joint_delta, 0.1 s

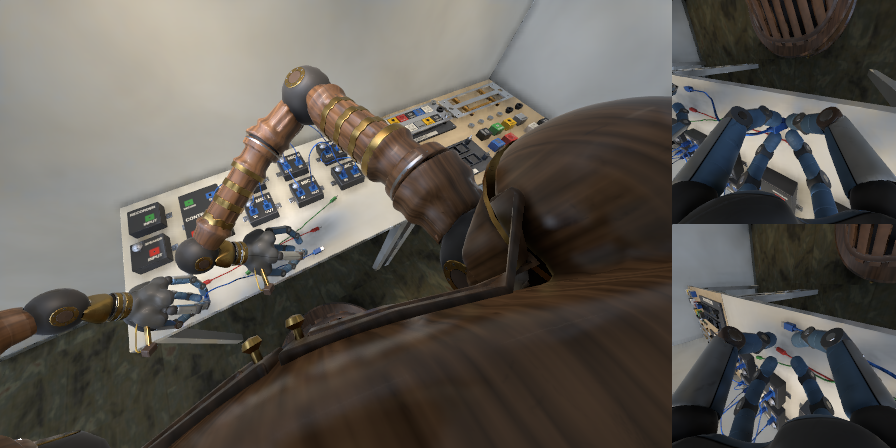R joints -2 87 -117 113 96 -106 72, 381 -34 94, 0 -70 -71, 70 51 -50, 37, tips 0 -28 179, 28 0 179, 0 28 179, -28 0 179. L joints 75 106 -137 137 93 -24 -3, 379 279 62, 0 -47 -88, -71 62 -33, 19, tips 0 18 176, 20 2 177, -2 -21 177, -17 0 175. Torso joints 333. Base. Camera 93 -24 759, 42 -22 -88, -46 -89 0

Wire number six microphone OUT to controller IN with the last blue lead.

R486505490488511503498500t500499500i500500500m500500500r500500500 L509491507498510491486496t500500500i496498499m502504498r500500500 B500500500
